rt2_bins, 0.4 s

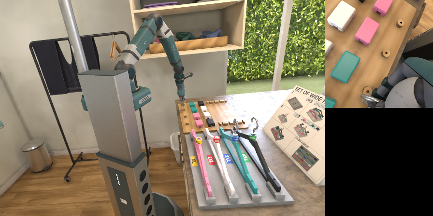R 516 -126 116, 59 15 -80, -77 -20 -60, 0, tips 15 39 124, 21 50 125, 4 49 125. Base. Camera -671 -659 603, 78 48 -39, 48 -87 -10

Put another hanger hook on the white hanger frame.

0 128 128 137 128 128 128 255 128 128 128 128 127 128 128 128 128 128 128 128
